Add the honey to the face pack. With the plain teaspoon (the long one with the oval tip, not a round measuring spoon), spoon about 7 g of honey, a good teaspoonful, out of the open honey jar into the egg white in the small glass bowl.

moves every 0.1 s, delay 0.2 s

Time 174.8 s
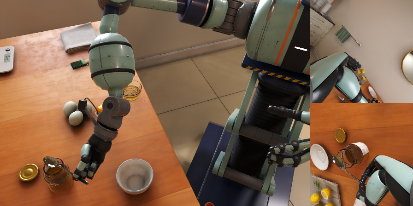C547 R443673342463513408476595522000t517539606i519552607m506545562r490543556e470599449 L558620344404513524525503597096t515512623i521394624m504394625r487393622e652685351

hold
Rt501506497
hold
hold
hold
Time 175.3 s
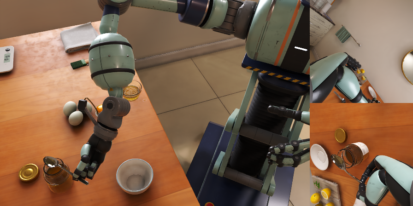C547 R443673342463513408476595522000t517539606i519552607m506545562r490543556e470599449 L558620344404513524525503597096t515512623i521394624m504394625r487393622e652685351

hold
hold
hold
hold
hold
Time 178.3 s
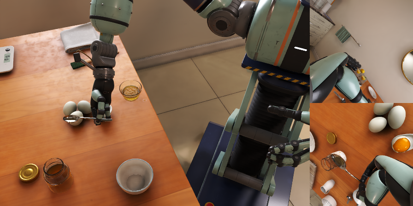C547 R455666386520513403472596507000t518539606i519552607m506545562r490543556e483577483 L558620344404513524525503597096t515512623i521394624m504394625r487393622e652685351

R510498534500486499500
R510498533500486499500
R511499533500487499500
R512499533500487499500
R512499533500486499500e497505503
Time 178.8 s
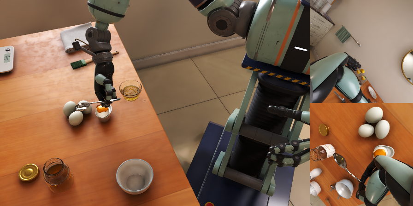C547 R461665404543513411473596501000t518539606i519552607m506545562r490543556e488571484 L558620344404513524525503597096t515512623i521394624m504394625r487393622e652685351

R512500533500486499500e497508509
R512500533500487499500e497510510
R512500532500487499500
R513500532500486499500e497509507
R513500532500486500500e498510509
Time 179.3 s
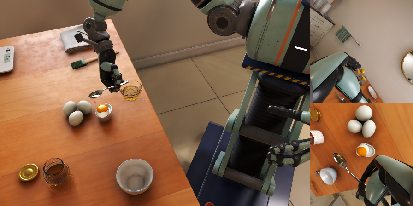C547 R468665422563512424475597495000t518539606i519552607m506545562r490543556e490572490 L558620344404513525525503597096t515512623i521394624m504394625r487393622e652685351

R513500532499486500500e498512512
R512500532500487499500e498511510
R512502531500487499500e497513511
R513505531500487499500e496514509
R513508529500487499500e495516510
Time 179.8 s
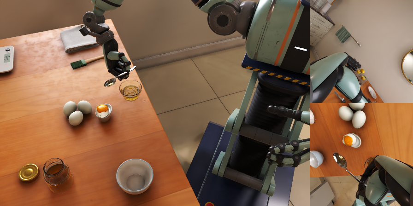C547 R475665439580511441479597489000t519539606i519552607m506545562r490543556e492575497 L558620344404513525525504597096t515512623i521394624m504394625r487393622e652685351

R512512528500488499500e495520512
R511513525500489500500e495520511
R510514522500490500500e493517504
R508512518500492499500e491513499
R506509513500494499500e493512500
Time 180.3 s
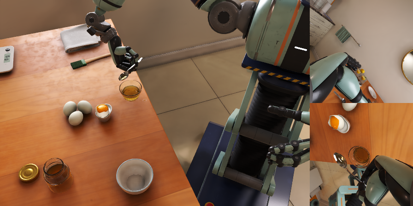C547 R482670455591510460483598486000t519539606i519552607m506545562r490543556e493581505 L558620344404513525525503597096t515512623i521394624m504394625r487393622e652685351

R505506509500496500500t500506497i501493496e495511503
R503504507e496510503
R502501504500499500500e496507500
R501500501500499500500
hold
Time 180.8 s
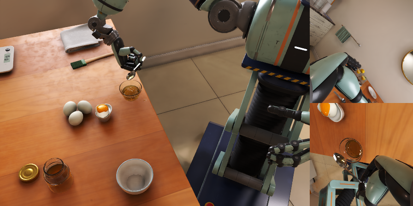C547 R485674461595509469486598484000t518539606i519552607m506545562r490543556e492586508 L558620344404513524525503597096t515512623i521394624m504394625r487393622e652685351

hold
hold
hold
hold
R500501501
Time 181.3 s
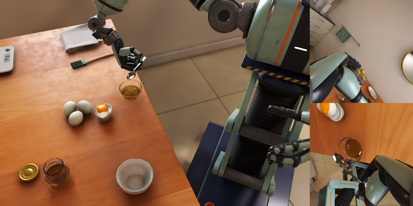C547 R485675461595509469486598484000t518539606i519552607m506545562r490543556e492586508 L558620344404513524525503597096t515512623i521394624m504394625r487393622e652685351

hold
hold
hold
R501499501502500501500
R500498501504499503500
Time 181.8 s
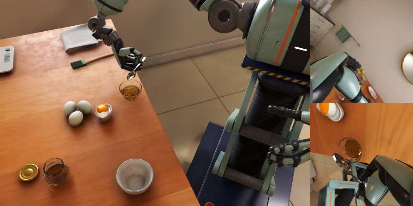C547 R485675461595509469486598484000t518539606i519552607m506545562r490543556e492586508 L558620344404513524525503597096t515512623i521394624m504394625r487393622e652685351

R500497501507498505500
R500495501511497507500
R499494501516496510500
R499494501518496512500
R500494500519495513500
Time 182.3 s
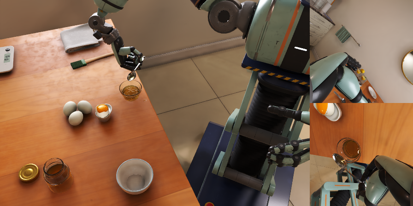C547 R485674462595518473480598494000t518539606i519552607m506545562r490543556e494582506 L558620344404513524525503597096t515512623i521394624m504394625r487393622e652685351

R500493500520494512500e498475468
R499493500520494512500e496476463
R499494499519493512500e495479461
R499493497518492511500e494484463
R499493497519491511500e492493470
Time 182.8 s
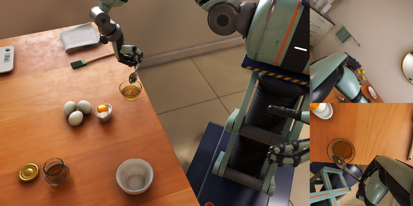C547 R484672462589545494458587525000t518539606i519552608m506545562r490543556e497567494 L558620344404513524525503597096t515512623i521394624m504394625r487393622e652685351

R498493497519490510500e489500478
R497493497518490510500e486506481
R497493496518489509500e482511481
R497493495519488509500e478515481
R497494494518487508500e475519480
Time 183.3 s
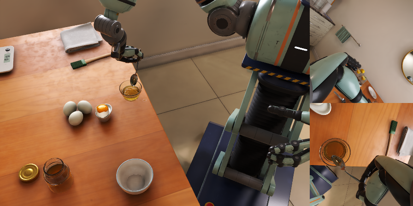C547 R482669461577558526437565542000t518539606i519552608m506545562r490543556e496562483 L558620344404513524525503597096t515512623i521394624m504394625r487393622e652685351

R497494495517488508500e477517473
R498495496515490507500
R499495497513491506500
R500496499509494504500
R500498500505497502500
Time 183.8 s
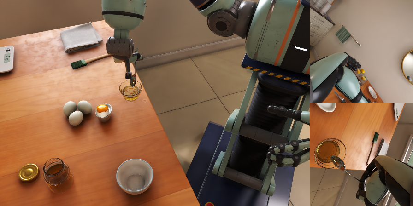C547 R479666458559554559420540544000t518539606i519552608m506545562r490543556e488566474 L558620344404514524525503597096t515512623i521394624m504394625r487393622e652685351

hold
R500499502501499500500
hold
hold
hold
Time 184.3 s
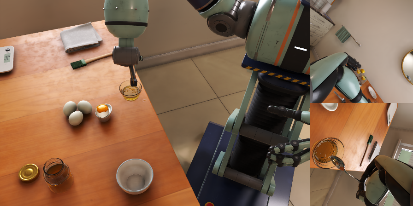C547 R479665457553550568415532543000t518539606i519552607m506545562r490543556e487566467 L558620344404513524525504597096t515512623i521394624m504394625r487393622e652685351

hold
hold
hold
hold
hold
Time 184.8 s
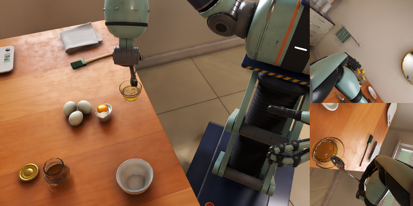C547 R479665458553550568415532542000t518539606i519552608m506545562r490543556e487566467 L558620344404513524525503597096t515512623i521394624m504394625r487393622e652685351

hold
hold
hold
hold
hold
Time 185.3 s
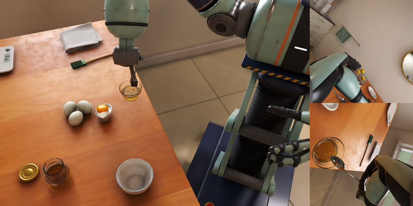C547 R479665457553550568415532542000t518539606i519552607m506545562r490543556e487566467 L558620344404513524525503597096t515512623i521394624m504394625r487393622e652685351

hold
hold
hold
hold
hold
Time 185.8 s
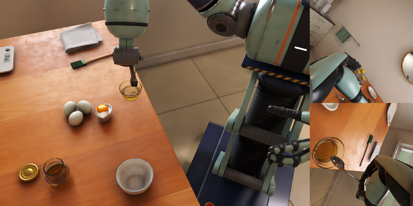C547 R479665457553550568415532542000t518539606i519552607m506545562r490543556e487566467 L558620344404513524525503597096t515512623i521394624m504394625r487393622e652685351

hold
hold
hold
R500494502e496505496
R500488502e497505503
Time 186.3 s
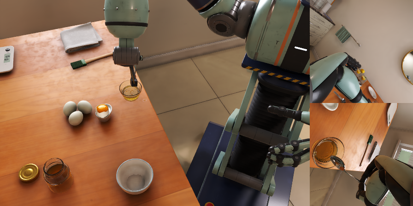C547 R479665457553550568415532542000t518539606i519552607m506545562r490543556e487566467 L558620344404513524525503597096t515512623i521394624m504394625r487393622e652685351

R500480501500501501500e499503509
R499474500500503501500i502493495
R497479496498511502500
R495489492497520503500
R493499489496527505500t502507497i497492495
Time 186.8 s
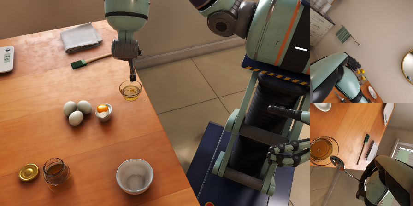C547 R479657457554551567416532544000t518539606i521552608m506545562r490543556e489565473 L558620344404513524525504597096t515512623i521394624m504394625r487393622e652685351

R492504487496531506500
R493506487497532507500e487511485
R494506487499532507500
R495506486501532508500
R495506486502531509500t503507496i501493495
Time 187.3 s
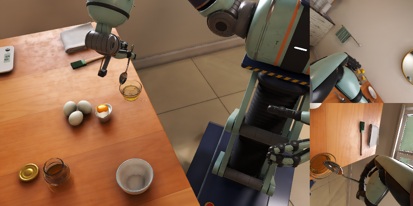C547 R476657449573561531443529577000t517539606i520551607m506545562r490543556e487567474 L558620344404513524525503597096t515512623i521394624m504394625r487393622e652685351

R495506487502531509500
R495506486502532509500e493506486
R496506486502532508500e495504486
R497505486503531508500
R497505485503531508500
